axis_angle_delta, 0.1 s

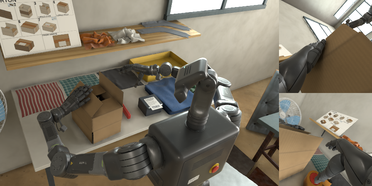R 595 -88 1058, 32 50 -80, 58 56 59, 96, tips 14 -12 123, 21 106 124, 4 106 126, -12 107 122, -28 104 102. L 581 176 968, 22 -84 -50, -13 49 -86, 30, tips 56 -104 74, 27 -144 97, 5 -153 102, -18 -145 98, -40 -123 85. Base. Camera -358 508 1805, 65 -47 -60, -52 -85 10

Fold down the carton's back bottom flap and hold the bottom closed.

right position: 0.7 1.6 -1.1; rotation: 0.40 -0.56 0.73 6.6; thumb: 0.0 0.0 0.0; index: 0.0 0.0 0.0; middle: 0.0 0.0 0.0; ring: 0.0 0.0 0.0; little: -0.1 0.0 0.0
left position: 0.0 0.0 -0.2; rotation: 0.90 0.40 0.20 0.4; thumb: 0.1 0.0 0.0; index: 0.0 -0.3 -0.6; middle: 0.0 -0.1 -0.1; ring: 0.0 0.0 0.0; little: 0.0 0.0 0.0
base: 0.0 0.0 0.0
